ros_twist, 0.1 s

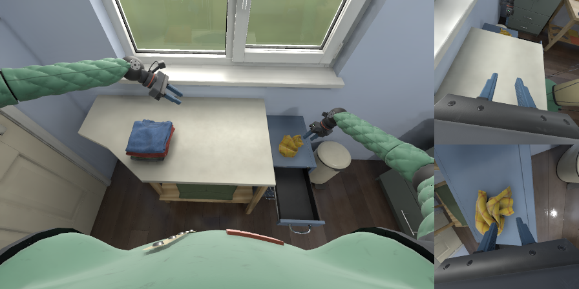R 764 -551 711, 1 31 -95, -3 -95 -31, 40. L 746 166 1052, -4 -73 -68, -100 5 0, 38. Base. Head 0 57. Camera 135 -2 1638, 53 0 -85, 0 -100 0

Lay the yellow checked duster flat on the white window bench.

right_twist: {linear: {x: 0.005, y: -0.035, z: -0.029}, angular: {x: 0.09, y: 0.04, z: 0.01}}
right_gripper: {position: 0.040}
left_twist: {linear: {x: -0.025, y: -0.080, z: 0.015}, angular: {x: -0.15, y: 0.04, z: 0.10}}
left_gripper: {position: 0.038}
cmd_vel: {linear: {x: 0.000, y: 0.000}, angular: {z: 0.00}}
head: {pan: 0.00, tilt: 0.00}
